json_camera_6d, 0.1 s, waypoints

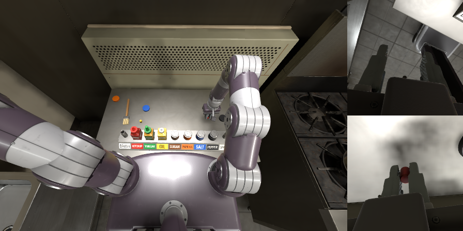R 225 7 885, 1 49 87, 100 -7 3, 14. L -455 164 612, 1 50 87, 97 -23 12, 49. Base. Head 0 60. Camera 1686, 0 -50 -87
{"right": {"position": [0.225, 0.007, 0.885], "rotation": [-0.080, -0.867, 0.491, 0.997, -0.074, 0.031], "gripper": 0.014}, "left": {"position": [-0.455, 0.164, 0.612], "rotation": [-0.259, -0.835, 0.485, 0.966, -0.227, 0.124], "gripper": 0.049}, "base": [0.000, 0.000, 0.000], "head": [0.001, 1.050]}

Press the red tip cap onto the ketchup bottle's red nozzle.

{"right": {"position": [0.148, -0.002, 0.846], "rotation": [-0.080, -0.868, 0.490, 0.997, -0.072, 0.036], "gripper": 0.000}, "left": {"position": [-0.455, 0.164, 0.612], "rotation": [-0.247, -0.838, 0.487, 0.969, -0.216, 0.120], "gripper": 0.049}, "base": [0.000, 0.000, 0.000], "head": [0.012, 1.044]}
